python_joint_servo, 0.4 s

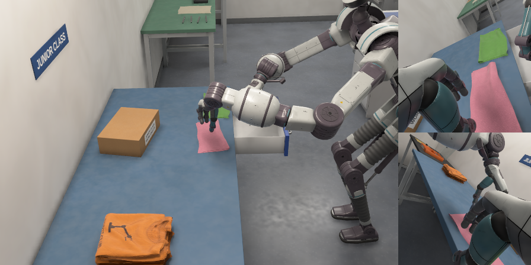R joints 82 23 -64 114 32 -60 30, 682 184 897, 24 24 -94, 61 71 34, 50, tips 21 23 153, 30 94 155, 6 93 154. L joints 91 45 -47 72 96 -74 -50, 866 306 915, 4 -10 -99, -41 91 -11, 51, tips 21 -22 153, 30 -93 154, 6 -93 154. Torso joints 393. Base. Camera 835 2038 1892, 4 -86 -51, -100 -2 -4
right.servo_j([1.439, 0.398, -1.111, 1.982, 0.562, -1.056, 0.517])
right.gripper.move(0.050)
right.move_thumb(0.021, 0.023, 0.153)
right.move_index(0.030, 0.094, 0.155)
right.move_middle(0.006, 0.093, 0.154)
left.servo_j([1.590, 0.788, -0.816, 1.262, 1.679, -1.297, -0.878])
left.gripper.move(0.051)
left.move_thumb(0.021, -0.022, 0.153)
left.move_index(0.030, -0.093, 0.154)
left.move_middle(0.006, -0.093, 0.154)
torso.move(0.393)
base.move(0.000, 0.000, 0.000)

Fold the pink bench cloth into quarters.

right.servo_j([1.607, 0.370, -1.190, 1.761, 0.939, -0.955, 0.145])
right.move_thumb(0.022, 0.022, 0.153)
right.move_index(0.030, 0.093, 0.154)
left.servo_j([1.651, 0.683, -0.858, 1.120, 1.665, -1.383, -1.008])
torso.move(0.395)
